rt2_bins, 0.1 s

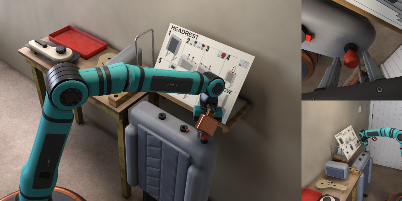R 757 -185 841, -15 -20 -97, 81 -58 0, 44. Camera 27 -893 1864, 42 64 -65, 84 -54 1

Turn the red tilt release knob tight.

0 128 128 128 128 128 154 154
